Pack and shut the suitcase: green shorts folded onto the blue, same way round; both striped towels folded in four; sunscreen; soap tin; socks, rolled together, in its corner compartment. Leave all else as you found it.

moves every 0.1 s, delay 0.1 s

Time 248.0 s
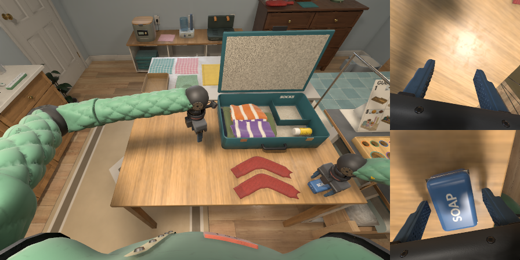C552 R642703317500600500525500403079e688560241 L497656358500600500535500406060e370609338 E500552

R499502501500500500495
hold
R498501501499500500495
hold
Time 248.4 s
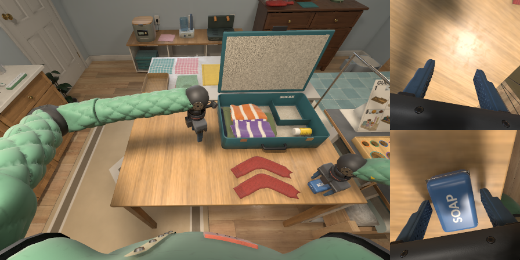C552 R642703317500600500525500403071e687560241 L497656359500600500535500406060e370609338 E500552

R498500501500500500495
hold
R498501500500500500495
hold
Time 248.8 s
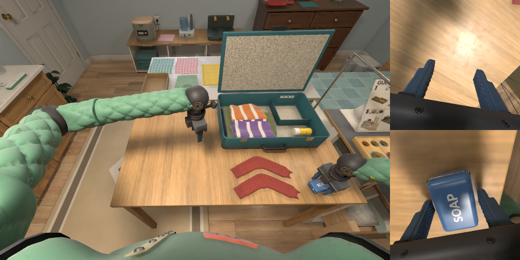C552 R642703317500600500525500403061e687560241 L497656358500600500535500406060e369609337 E500552

R499501500500500499495
hold
R499501501500500500497
hold
R498501501499500500495
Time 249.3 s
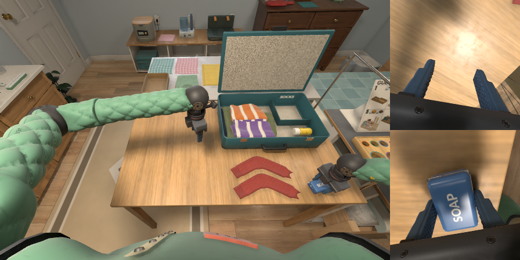C552 R642703317501600500525500403055e688560241 L497656358500600500535500406060e370609337 E500552

hold
hold
hold
hold
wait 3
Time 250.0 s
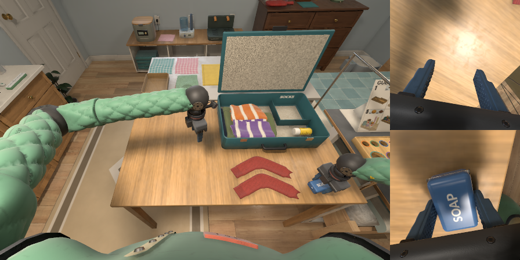C552 R642703317501600500525500403055e687560241 L497656358500600500535500406060e370609337 E500552

R499501500
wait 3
R498488501500502500500
R498474501500504500500
R498467502500505500500
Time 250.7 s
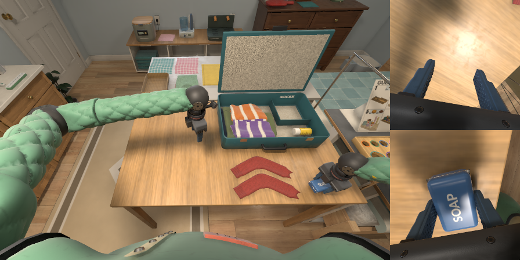C552 R642699317501600500523500403055e687559240 L497656358500600500535500406060e369609337 E500552

R497467504500505500500
R497469505499506500500
R498472506499507500500
R498477508500508500500
